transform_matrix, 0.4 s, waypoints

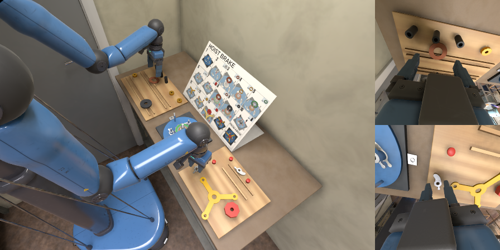R 413 -236 46, 0 0 -100, 39 -92 0, 32. L 508 344 85, -19 0 -98, 1 -100 0, 87. Base. Camera 210 -524 790, 30 52 -80, 86 -51 -1
right matrix: 0.922 0.387 -0.001 0.413 0.387 -0.922 -0.003 -0.236 -0.002 0.003 -1.000 0.046; gripper: 0.032
left matrix: 0.982 0.006 -0.191 0.508 0.006 -1.000 0.003 0.344 -0.191 -0.004 -0.982 0.085; gripper: 0.087
base: 0.000 0.000 0.000

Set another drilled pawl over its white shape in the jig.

right matrix: 0.920 0.392 0.000 0.413 0.392 -0.920 -0.001 -0.236 0.000 0.001 -1.000 0.029
